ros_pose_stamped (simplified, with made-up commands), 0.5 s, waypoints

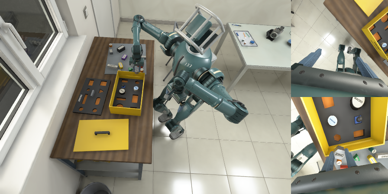R 338 -245 144, -1 -1 -100, 83 -56 0, 33. L 348 231 323, 0 0 -100, 0 -100 0, 110. Base. Camera 772 586 1107, -31 -48 -82, -87 49 4
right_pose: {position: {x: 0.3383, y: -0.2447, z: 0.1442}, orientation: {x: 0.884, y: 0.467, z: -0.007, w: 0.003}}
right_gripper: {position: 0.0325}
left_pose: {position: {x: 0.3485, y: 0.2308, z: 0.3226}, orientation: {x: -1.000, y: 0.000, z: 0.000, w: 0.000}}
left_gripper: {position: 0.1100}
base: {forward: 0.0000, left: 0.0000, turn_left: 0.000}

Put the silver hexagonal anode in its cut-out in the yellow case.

right_pose: {position: {x: 0.3455, y: -0.2219, z: 0.0856}, orientation: {x: 0.882, y: 0.471, z: -0.005, w: -0.001}}
right_gripper: {position: 0.0260}
left_pose: {position: {x: 0.3484, y: 0.2307, z: 0.3226}, orientation: {x: -1.000, y: 0.000, z: 0.000, w: 0.000}}
base: {forward: -0.0002, left: -0.0002, turn_left: 0.000}
